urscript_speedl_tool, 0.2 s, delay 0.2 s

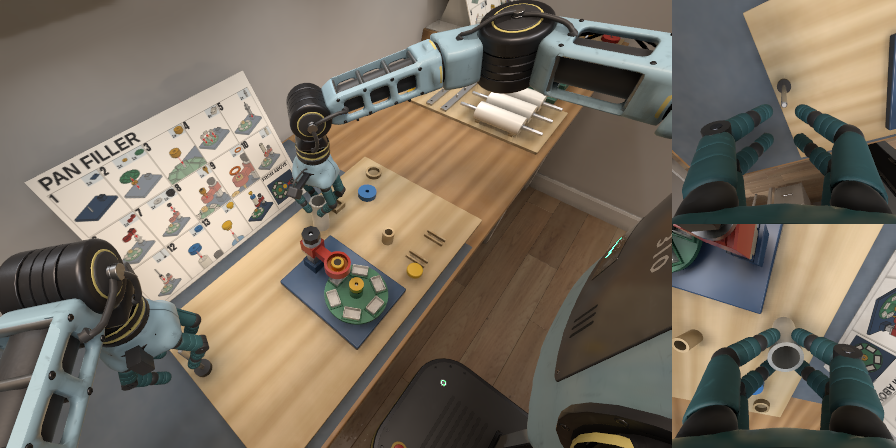R -53 525 457, 0 100 0, -92 0 39, 10, tips 19 -11 130, 19 15 130, -19 16 131, -19 -14 131. L -239 469 133, 0 100 0, 88 0 47, 22, tips 19 19 131, 19 -19 131, -19 -20 131, -19 19 131. Base. Camera 608, -3 79 61, 100 3 0

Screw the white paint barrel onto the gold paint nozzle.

speedl(in_tool([0.001, -0.003, -0.028, 0.00, 0.00, -0.03]), a=5) # right
rq_move(255) # right
set_thumb([0.000, 0.000, 0.000]) # right
set_index([0.000, 0.000, 0.000]) # right
set_middle([0.000, 0.000, 0.000]) # right
set_ring([0.000, 0.000, 0.000]) # right
speedl(in_tool([0.000, 0.000, 0.000, 0.00, 0.00, 0.00]), a=5) # left
rq_move(200) # left
set_thumb([0.000, 0.000, 0.000]) # left
set_index([0.000, 0.000, 0.000]) # left
set_middle([0.000, 0.000, 0.000]) # left
set_ring([0.000, 0.000, 0.000]) # left
set_base([0.000, 0.000, 0.00])
